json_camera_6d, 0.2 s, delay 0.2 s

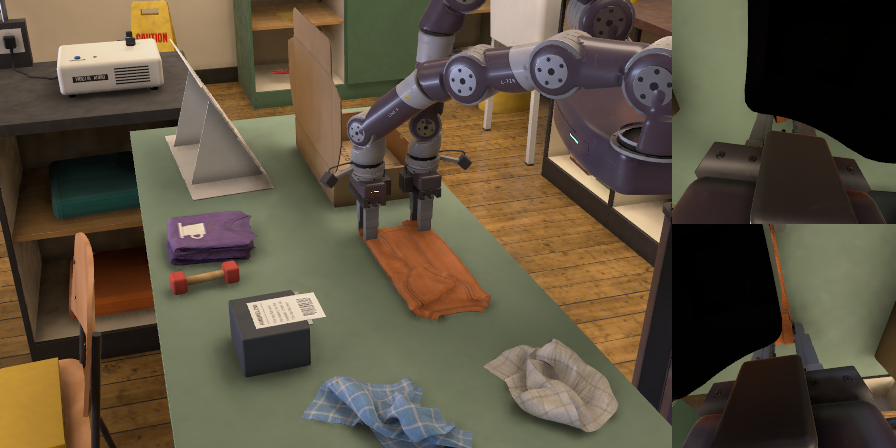R 179 -7 1726, 1 89 46, -28 -44 85, 30. L 66 11 1694, 2 89 46, 28 43 -86, 30. Base. Camera 815, -1 -89 -47
{"right": {"position": [0.179, -0.007, 1.726], "rotation": [-0.961, 0.139, -0.238, -0.276, -0.441, 0.854], "gripper": 0.030}, "left": {"position": [0.066, 0.011, 1.694], "rotation": [0.961, -0.140, 0.238, 0.276, 0.434, -0.858], "gripper": 0.030}, "base": [0.000, 0.000, 0.000]}

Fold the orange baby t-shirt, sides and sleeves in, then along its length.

{"right": {"position": [0.180, -0.004, 1.726], "rotation": [-0.961, 0.140, -0.238, -0.276, -0.439, 0.855], "gripper": 0.021}, "left": {"position": [0.067, 0.015, 1.693], "rotation": [0.961, -0.137, 0.240, 0.276, 0.435, -0.857], "gripper": 0.022}, "base": [0.000, 0.000, 0.000]}
